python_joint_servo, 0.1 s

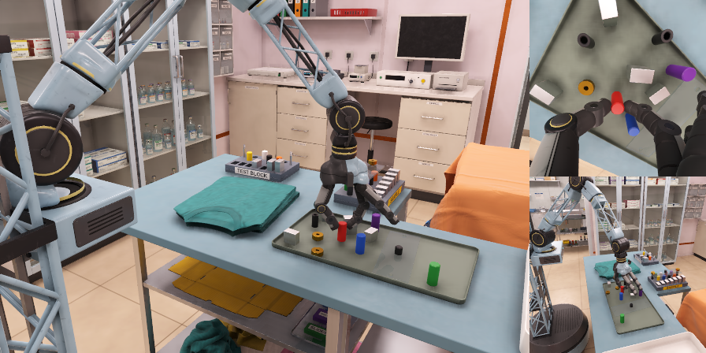R joints 25 40 -22 106 24 35 -6, 551 -440 64, 3 -4 -100, 56 -83 5, 17, tips 0 -22 175, 30 122 160, 0 19 177, -30 122 159. Torso joints 505. Base. Camera -392 -756 537, 81 47 -34, 50 -86 0
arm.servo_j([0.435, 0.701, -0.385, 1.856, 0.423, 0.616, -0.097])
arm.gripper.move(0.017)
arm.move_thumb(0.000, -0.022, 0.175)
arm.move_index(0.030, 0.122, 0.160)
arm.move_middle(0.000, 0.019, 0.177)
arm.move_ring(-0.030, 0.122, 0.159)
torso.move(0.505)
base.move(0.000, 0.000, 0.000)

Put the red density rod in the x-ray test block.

arm.servo_j([0.386, 0.643, -0.417, 1.847, 0.385, 0.683, -0.055])
arm.gripper.move(0.001)
arm.move_thumb(0.000, -0.010, 0.170)
arm.move_index(0.030, 0.114, 0.165)
arm.move_middle(0.000, -0.001, 0.169)
arm.move_ring(-0.030, 0.115, 0.165)
